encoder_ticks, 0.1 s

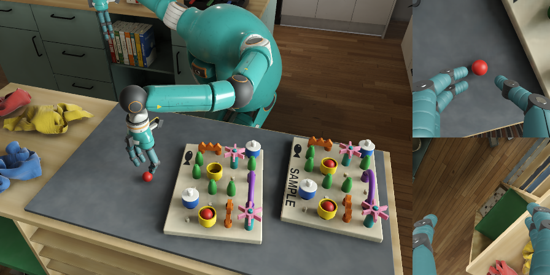R joints 141 111 -81 117 119 -111 -30, 364 -377 1057, 0 1 -100, 32 95 1, 126, tips 0 -75 146, 12 74 147, -12 74 147. L joints 113 62 -67 61 93 -101 -60, 641 304 934, -1 -1 -100, -9 100 -1, 39, tips 0 29 145, 12 -28 147, -12 -27 147. Torso joints 370. Base. Camera 983 977 1661, -50 -57 -65, -75 67 -2
3657,3307,1126,3375,3400,790,1703,126,0,-75,146,12,74,147,-12,74,147,3338,2755,1284,2738,3103,903,1363,39,0,29,145,12,-28,147,-12,-27,147,370,0,0,2048

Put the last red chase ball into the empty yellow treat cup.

3656,3307,1126,3375,3400,790,1703,126,0,-75,146,12,74,147,-12,74,147,3334,2756,1284,2741,3102,907,1365,39,0,29,146,12,-28,147,-12,-27,147,370,0,0,2048
